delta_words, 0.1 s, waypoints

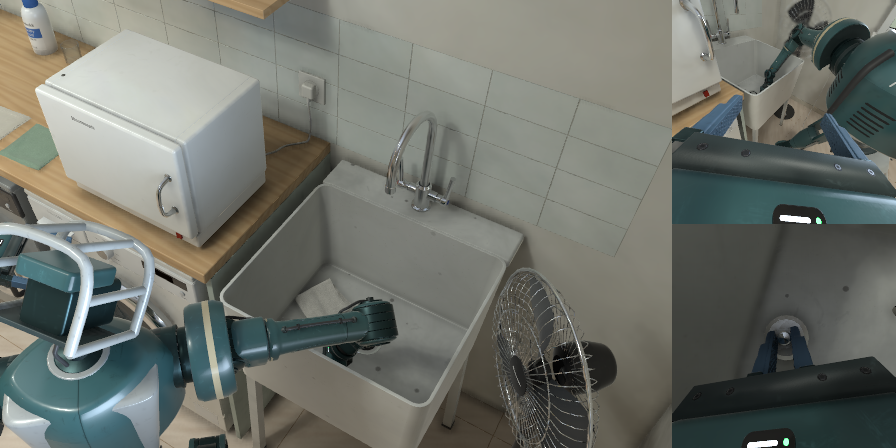R -26 1566 935, -50 86 1, 3 1 100, 20. L -550 1067 882, 95 32 -5, -6 5 -100, 110. Camera 1613, 1 73 68, 100 -2 0

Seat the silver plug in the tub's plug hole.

R right 27 up 12 away 24 cw 9 close 19 L up 1
